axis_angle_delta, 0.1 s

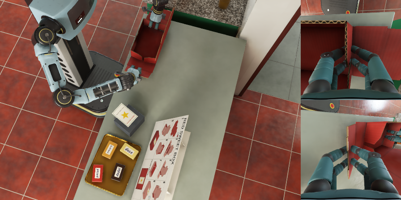R 421 -57 64, -8 60 -80, -11 79 61, 0, tips 18 -7 130, 19 6 130, -19 5 131, -19 -8 130. L 364 278 23, -8 -15 -99, -15 98 -14, 0, tips 18 5 130, 19 -7 131, -19 -5 130, -19 7 130. Base. Camera 834 -701 1685, -16 31 -94, 89 45 0

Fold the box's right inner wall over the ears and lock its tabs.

right position: -0.5 2.1 0.6; rotation: -0.99 -0.12 0.00 12.0; thumb: 0.0 2.3 -1.5; index: 0.0 -3.1 -2.3; middle: 0.0 -3.3 -2.5; ring: 0.0 3.0 -2.2
left position: 0.0 -0.2 -0.5; rotation: 0.99 0.13 0.00 12.0; thumb: 0.0 -2.0 -1.1; index: 0.1 3.7 -3.0; middle: 0.1 3.3 -2.5; ring: 0.1 -3.0 -1.9
base: 0.0 0.0 0.0
